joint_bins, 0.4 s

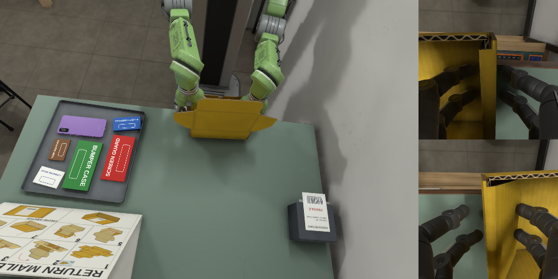R joints -12 -7 77 34 51 -129 -33, 525 -82 37, 0 8 -100, -5 100 8, 55, tips 18 -30 147, 18 41 146, -18 42 147, -18 -15 146. L joints -9 -2 50 64 123 146 42, 515 126 17, 0 -2 -100, -2 100 -2, 30, tips 18 23 147, 18 -24 147, -18 -23 147, -18 23 146. Torso joints 675. Base. Camera 976 -60 808, -41 6 -91, -7 99 10

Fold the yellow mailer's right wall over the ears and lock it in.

131 128 129 127 133 127 127 111 128 128 128 128 130 128 128 130 127 128 133 128 128 128 128 128 128 128 128 66 128 128 128 128 128 128 128 128 127 128 128 128 128 128 128 128
